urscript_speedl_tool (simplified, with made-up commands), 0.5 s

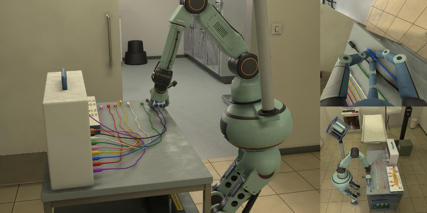R -23 605 1946, -12 72 68, 13 69 -71, 20, tips 0 -20 147, 16 6 145, -16 6 145. Base. Camera 621, 0 30 95, 100 1 0

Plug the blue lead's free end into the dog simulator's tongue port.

speedl(in_tool([0.000, 0.000, 0.000, 0.00, 0.00, 0.00]), a=5)
rq_move(255)
set_thumb([0.000, 0.000, 0.000])
set_index([-0.020, -0.008, -0.008])
set_middle([0.022, -0.009, -0.009])
set_base([0.000, 0.000, 0.000])
